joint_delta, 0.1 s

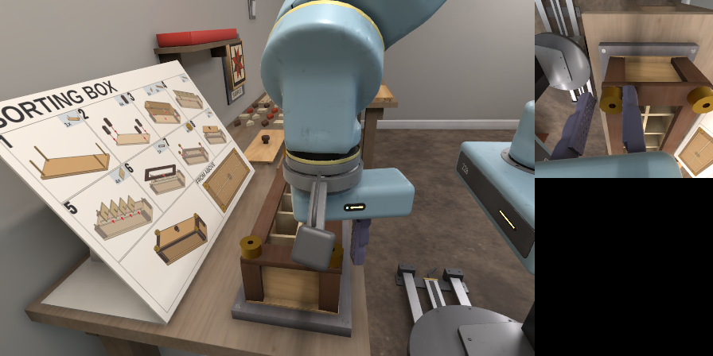R joints -65 45 -37 103 24 52 72, 456 333 82, 0 1 -100, 98 22 0, 32. Torso joints 528. Base. Camera 443 574 297, 23 -86 -46, -97 -22 -7

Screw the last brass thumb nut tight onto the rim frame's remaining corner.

R546478585495425471295500 B500500500
